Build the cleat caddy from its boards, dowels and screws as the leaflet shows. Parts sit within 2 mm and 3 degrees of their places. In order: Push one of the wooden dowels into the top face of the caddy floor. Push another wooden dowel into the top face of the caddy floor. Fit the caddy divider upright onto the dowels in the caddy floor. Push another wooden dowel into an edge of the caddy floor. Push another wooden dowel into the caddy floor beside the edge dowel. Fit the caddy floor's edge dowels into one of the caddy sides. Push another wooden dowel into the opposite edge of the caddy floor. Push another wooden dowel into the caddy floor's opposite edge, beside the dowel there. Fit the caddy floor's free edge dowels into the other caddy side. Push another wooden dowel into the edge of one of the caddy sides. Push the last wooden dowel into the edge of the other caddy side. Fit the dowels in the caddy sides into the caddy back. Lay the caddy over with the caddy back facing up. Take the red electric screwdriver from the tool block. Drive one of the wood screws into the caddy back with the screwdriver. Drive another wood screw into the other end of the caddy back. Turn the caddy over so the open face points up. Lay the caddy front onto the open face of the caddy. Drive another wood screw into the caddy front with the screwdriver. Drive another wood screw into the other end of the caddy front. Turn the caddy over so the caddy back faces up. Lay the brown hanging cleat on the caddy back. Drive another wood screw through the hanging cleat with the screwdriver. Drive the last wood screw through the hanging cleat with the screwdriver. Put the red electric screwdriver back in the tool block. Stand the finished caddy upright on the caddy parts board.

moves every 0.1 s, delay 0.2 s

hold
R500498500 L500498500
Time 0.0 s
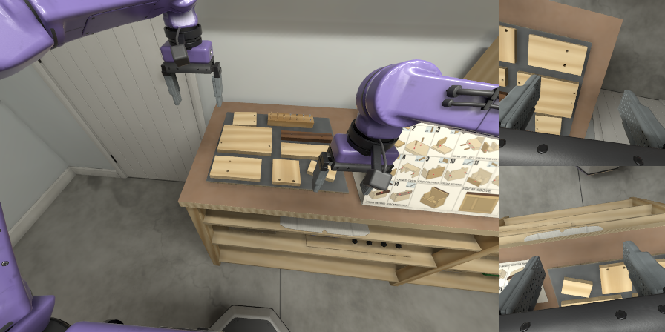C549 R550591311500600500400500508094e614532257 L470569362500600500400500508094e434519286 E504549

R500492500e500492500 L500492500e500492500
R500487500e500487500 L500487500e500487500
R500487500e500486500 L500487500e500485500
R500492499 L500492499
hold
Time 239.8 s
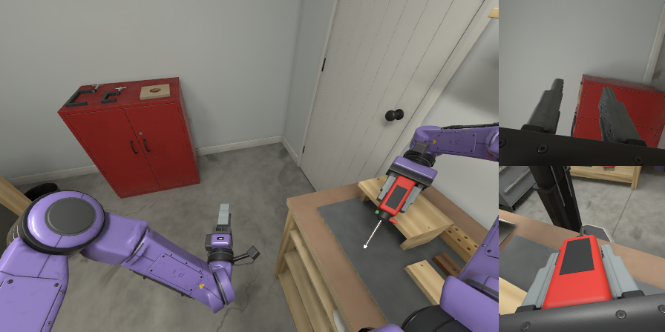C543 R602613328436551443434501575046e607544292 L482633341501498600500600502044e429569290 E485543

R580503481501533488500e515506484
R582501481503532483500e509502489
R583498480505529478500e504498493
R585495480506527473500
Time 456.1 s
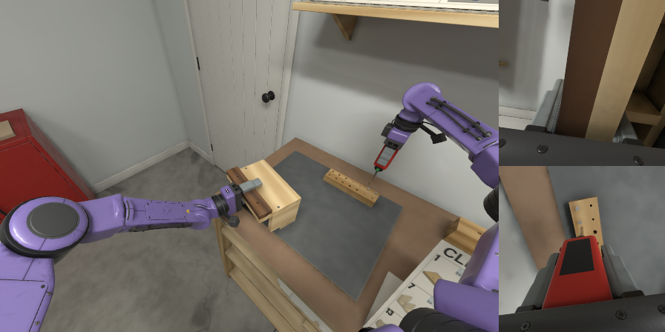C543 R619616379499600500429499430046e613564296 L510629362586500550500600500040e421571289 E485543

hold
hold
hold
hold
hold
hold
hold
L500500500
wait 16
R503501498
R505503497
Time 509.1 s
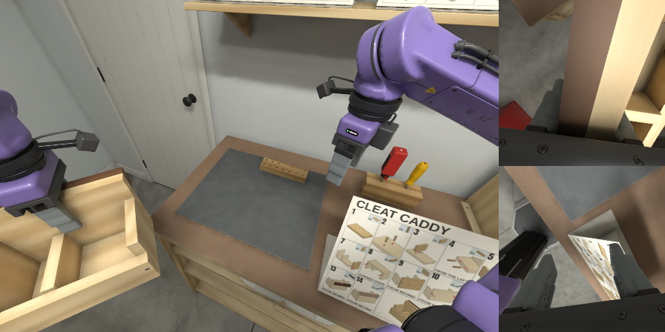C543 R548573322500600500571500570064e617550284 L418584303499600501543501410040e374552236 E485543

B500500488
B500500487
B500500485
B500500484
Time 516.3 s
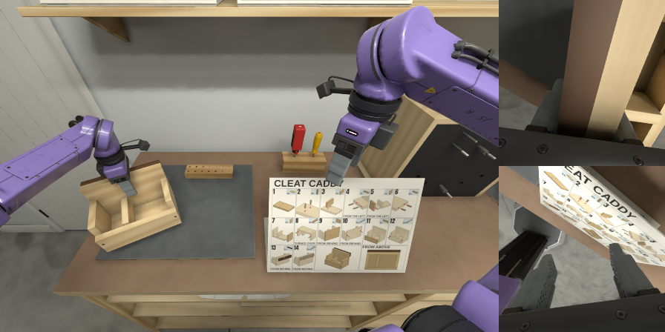C543 R548573322500600500571500570064e616550284 L404630359499600502543503410040e395569274 E485543

L499522506
L501513501
hold
hold
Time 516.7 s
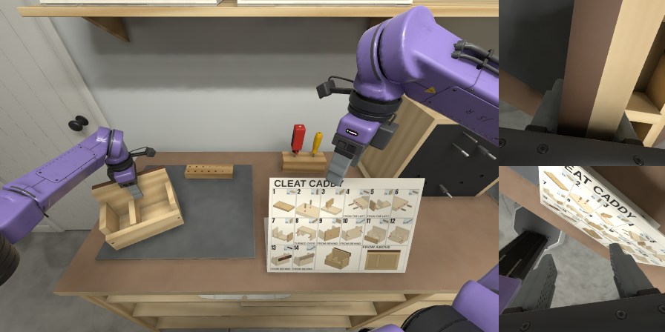C543 R548573322500600500571500570064e616550284 L403639364498600503543503410040e399574278 E485543

L502497498
hold
L501496498
hold
hold
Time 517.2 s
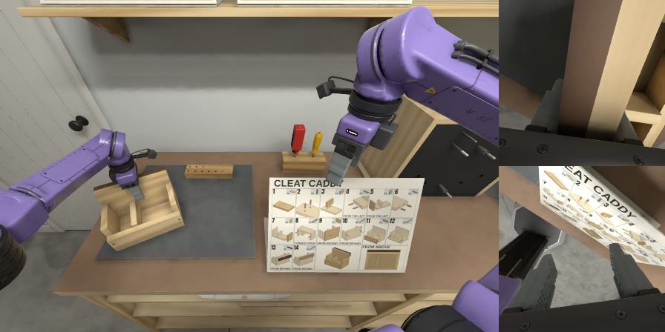C543 R548573322500600500571500570064e616550284 L403640363498600501543502410040e400575279 E485543

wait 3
R502500499
hold
hold
R501499498
hold
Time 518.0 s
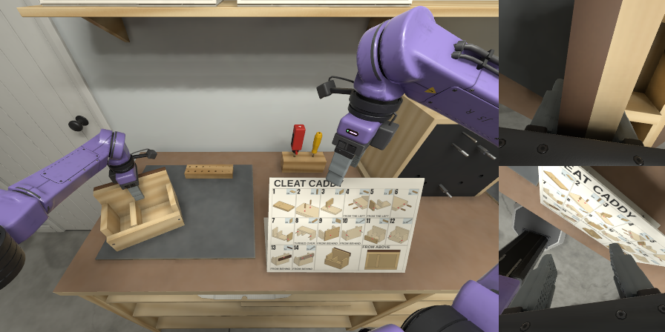C543 R548573322500600500571500570064e616550284 L403640363498600502543502410040e400575279 E485543

hold
hold
L501498499498499499500
L500500500497499498500
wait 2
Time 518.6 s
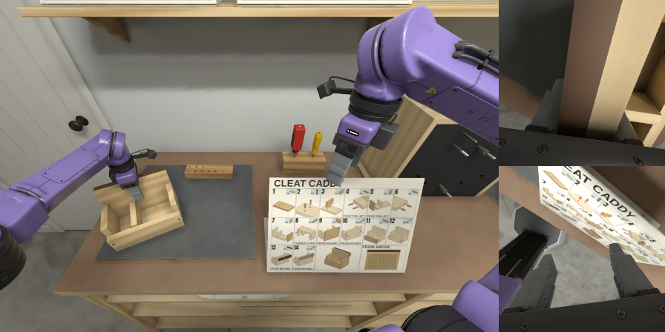C543 R548573322500600500571500570064e617550284 L403641364499600500543501410040e401575280 E485543

L502497499
hold
hold
hold
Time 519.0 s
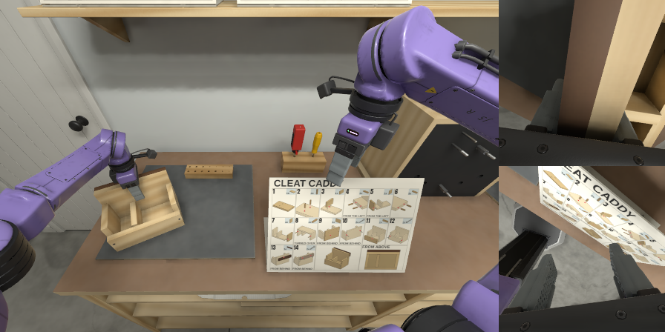C543 R548573322500600500571500570064e616550284 L403641364499600499543500410040e402576281 E485543

hold
hold
R501500499
hold
hold
hold
L501499499500500500500
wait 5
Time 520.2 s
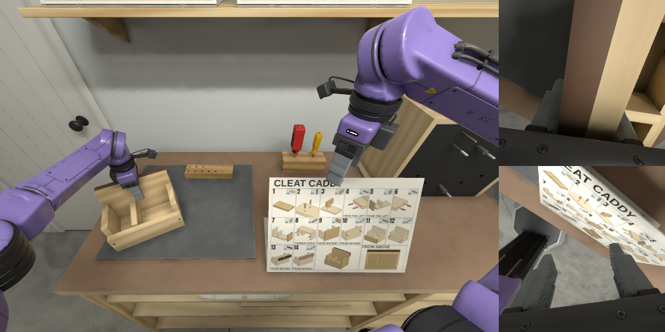C543 R548573322500600500571500570064e616550284 L403641364499600499543500410040e403576281 E485543

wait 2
L501499499500500500518
hold
R501500500
L499501500
hold
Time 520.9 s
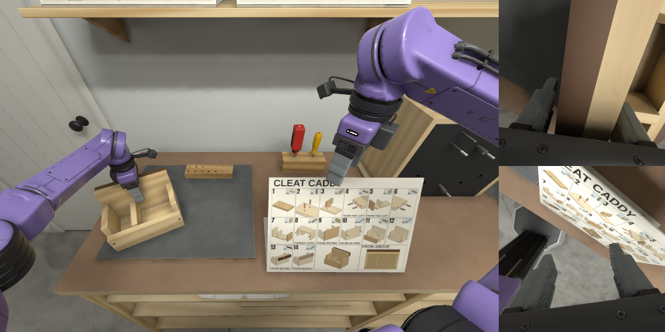C543 R548573322500600500571500571064e616550285 L403640364499600499543500410058e402576281 E485543

L499493500
L500479499499500499500
L500461499
L500447499
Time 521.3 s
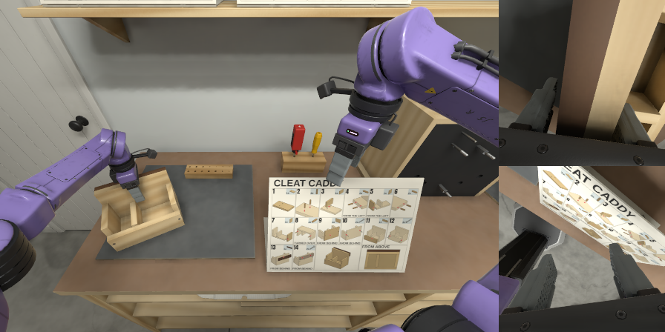C543 R548573322500600500571500570064e616550284 L403639364499600499543500410058e402575281 E485543

L496440495
L489439487
L482447477500500500500
L477458471
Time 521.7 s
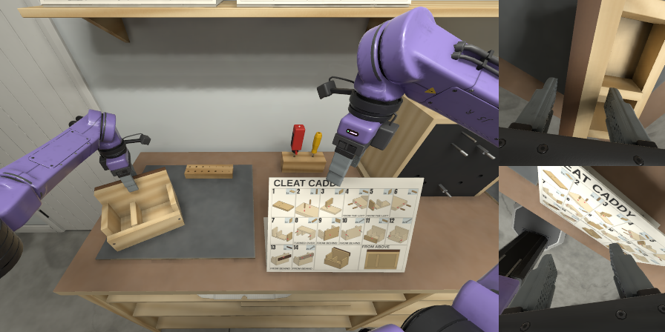C543 R548573322500600500571500570064e616550284 L402621363500600499543499410058e401566279 E485543

L477470470
L479478474
L486486481
hold
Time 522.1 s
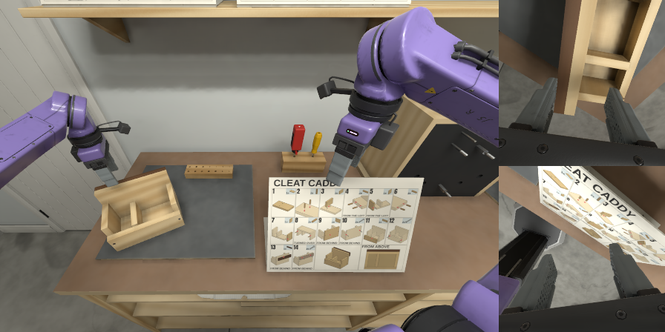C543 R548573322500600500571500570064e616550285 L395610354500600499543500410058e393559271 E485543

L497497495
hold
hold
hold
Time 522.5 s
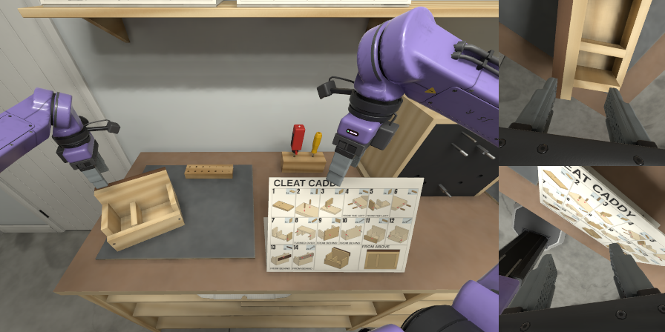C543 R548573322500600500571500570064e616550285 L393608352500600499543499410058e390558268 E485543

hold
hold
L501500500
R499500501
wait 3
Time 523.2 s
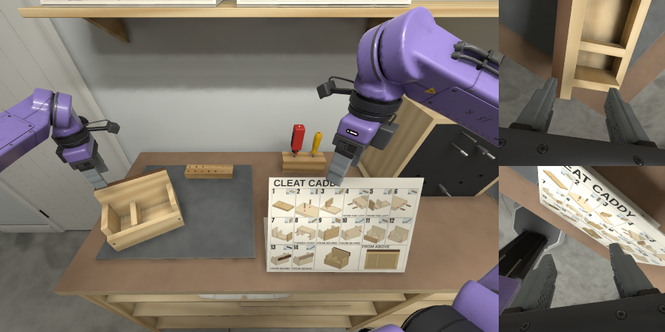C543 R548573322500600500571500571064e616550285 L393608352500600499543499410058e390558268 E485543

hold
L500500500
hold
hold
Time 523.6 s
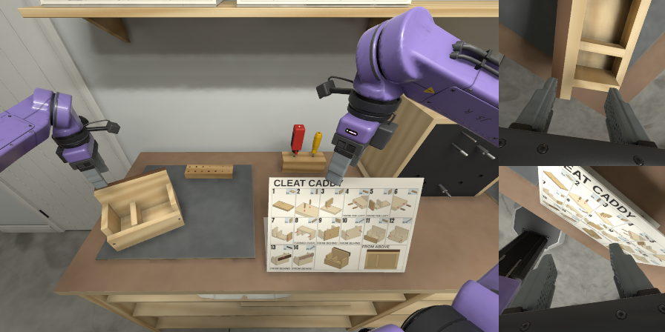C543 R548573323500600500571500570064e616550285 L393608352500600499543499410058e390558268 E485543

hold
hold
hold
hold
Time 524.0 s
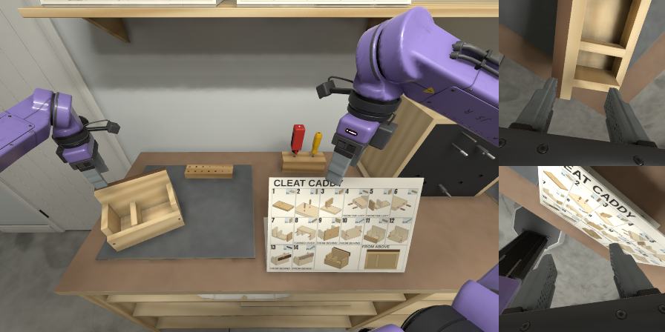C543 R548573323500600500571500570064e616550285 L393608352500600499543499410058e390558268 E485543

done
